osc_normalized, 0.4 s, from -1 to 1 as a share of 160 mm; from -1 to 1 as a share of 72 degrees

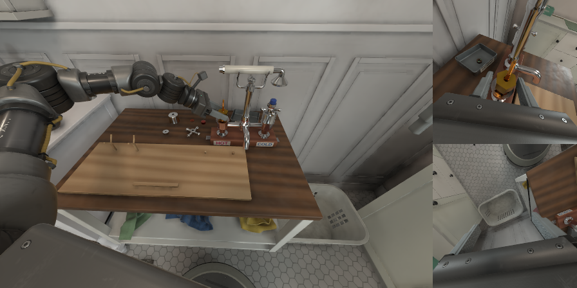R 472 -359 272, 0 0 -100, 0 100 0, 110. L 624 140 133, 36 -76 -54, -90 -43 0, 51. Base. Head 16 44. Camera 129 23 459, 69 20 -70, 28 -96 0

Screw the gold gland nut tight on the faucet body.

[0.000, 0.000, 0.000, 0.000, 0.000, 0.000, -1.00, -0.009, -0.008, -0.005, 0.000, 0.006, 0.510, 0.08, 0.000, 0.000, 0.000, 0.000, 0.000]
